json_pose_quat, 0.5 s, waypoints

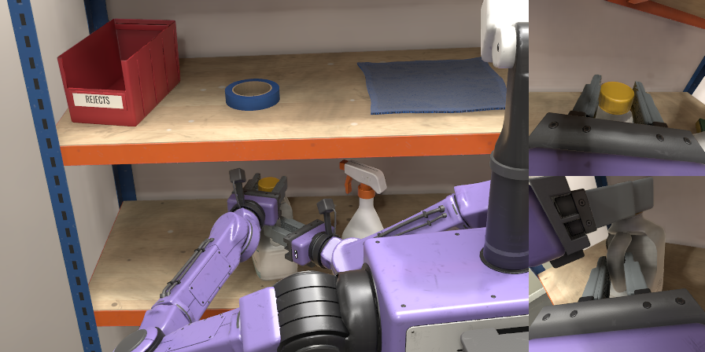R 614 245 974, 79 61 -5, 61 -79 -1, 25. L 665 247 1048, 92 -40 0, -40 -92 0, 46. Camera -707 339 1807, 88 -5 -47, -9 -99 -6
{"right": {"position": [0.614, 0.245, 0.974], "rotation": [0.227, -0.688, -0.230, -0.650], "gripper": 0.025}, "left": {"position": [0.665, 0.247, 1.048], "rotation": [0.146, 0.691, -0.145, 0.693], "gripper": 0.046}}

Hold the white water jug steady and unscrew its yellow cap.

{"right": {"position": [0.614, 0.247, 0.974], "rotation": [0.226, -0.687, -0.235, -0.649], "gripper": 0.019}, "left": {"position": [0.664, 0.250, 1.048], "rotation": [0.039, 0.705, -0.041, 0.707], "gripper": 0.036}}
